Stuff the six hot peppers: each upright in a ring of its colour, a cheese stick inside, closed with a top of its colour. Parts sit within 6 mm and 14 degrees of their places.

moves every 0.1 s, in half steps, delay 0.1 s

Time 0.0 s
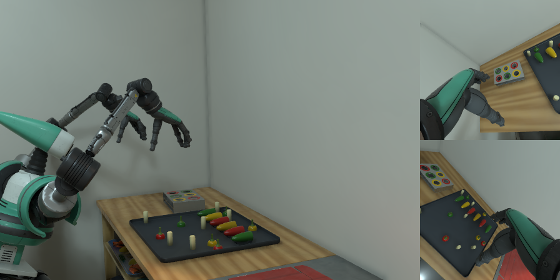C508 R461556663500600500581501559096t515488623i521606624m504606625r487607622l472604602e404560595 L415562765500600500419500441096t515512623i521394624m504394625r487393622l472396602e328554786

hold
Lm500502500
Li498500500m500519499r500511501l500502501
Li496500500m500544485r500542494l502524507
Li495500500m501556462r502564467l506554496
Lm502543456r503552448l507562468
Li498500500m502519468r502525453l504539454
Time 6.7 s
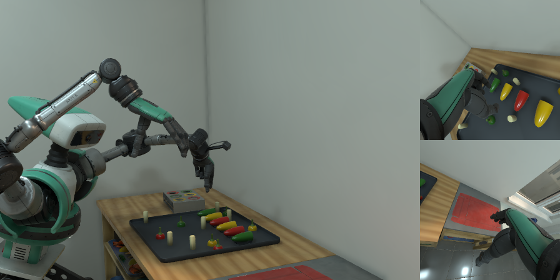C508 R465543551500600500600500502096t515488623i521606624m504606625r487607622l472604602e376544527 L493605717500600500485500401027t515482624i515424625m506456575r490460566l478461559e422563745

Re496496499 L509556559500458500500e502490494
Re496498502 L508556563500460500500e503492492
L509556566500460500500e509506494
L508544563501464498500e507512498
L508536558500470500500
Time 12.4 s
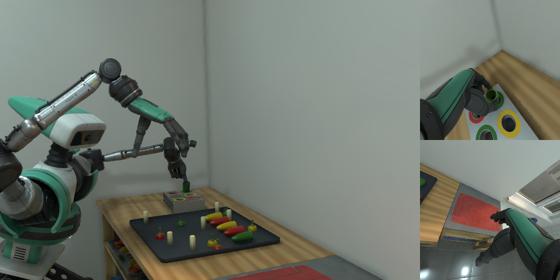C508 R465544551499600500600501502096t515488623i521606624m504606625r487607622l472604602e375543528 L467619808530595504511500401018t515477625i515432625m506456573r490460565l479460558e370585773

L498516499t500502500i500499500
Lt500503500i500498500
L500500500t500503500i500497500
Li500496500m500500501r500500501
Lt500501500l500500501
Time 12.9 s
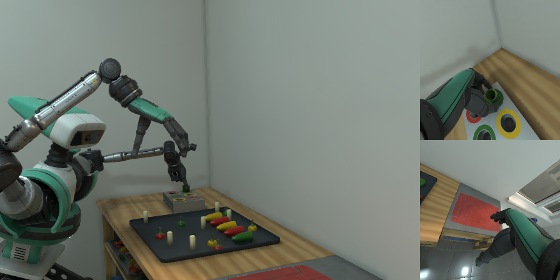C508 R465544551500600500600500502096t515488623i521606624m504606625r487607622l472604602e375543528 L467622808530595504511500401022t515480625i516430625m506456573r490460565l479460558e370586773

L500496500i499498500
L501482498t500499500m500500501l500501501
L502466494t500501500i499497500
L512456469500498503500i500497500
L524456440498496506500
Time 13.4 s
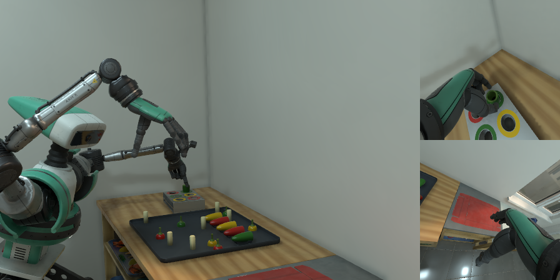C508 R465543551499600500600501502096t515488623i521606624m504606625r487607622l472604602e375543528 L467619807530595503511500401024t515481625i515427625m506456574r490460566l479461559e370585773

L536468413497494508500
L543482397499492509500e567452487
L546496390499492509500e573446479
L545502391497492510500
L543506393497490510500
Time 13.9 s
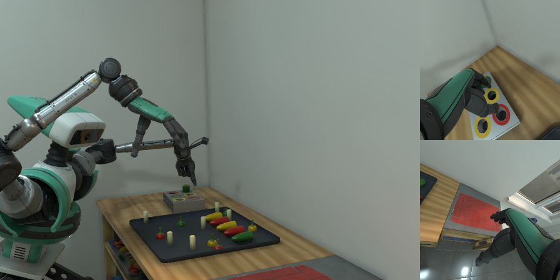C508 R465543551500600500600500502096t515488623i521606624m504606625r487607622l472604602e375543528 L477613783523597504518500402026t515482625i515424625m506456574r490460566l479461559e384575771

L547510391497490510500
L547512391497492510500e589464449
L546512390496492509500e587466442
L545512391496492509500
L545514391496492509500
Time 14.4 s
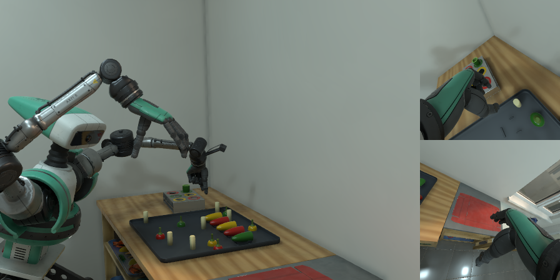C508 R465544551499600500600501502096t515488623i521606624m504606625r487607622l472604602e375543528 L489616756514599503526500403026t515482625i515424625m506456574r490460566l479461559e406565760

L543518393497492510500
L545516391497490510500e578500413
L545518391496492509500e573502407
L545516394497492508500
L540514405498494506500
